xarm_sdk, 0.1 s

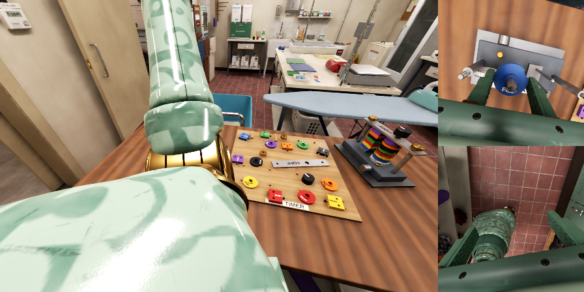R 444 -281 175, 0 0 -100, 0 -100 0, 110. L 1 753 147, 8 19 -98, 94 -35 1, 51. Base. Head 83 38. Camera 97 86 475, 9 78 -62, 99 -12 0
right.set_servo_cartesian([444.4, -280.9, 174.7, 180.0, 0.0, 0.0])
right.set_gripper_position(850)
left.set_servo_cartesian([1.3, 752.6, 146.7, 179.5, -11.8, 69.5])
left.set_gripper_position(396)
base.move(0.0, 0.0, 0.0)
head.move(83.2, 38.4)

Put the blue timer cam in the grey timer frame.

right.set_servo_cartesian([444.4, -281.0, 174.7, 180.0, 0.0, 0.0])
left.set_servo_cartesian([1.0, 751.6, 113.6, 179.8, -22.5, 69.5])
left.set_gripper_position(367)
base.move(0.0, 0.1, 0.0)
head.move(83.1, 38.4)
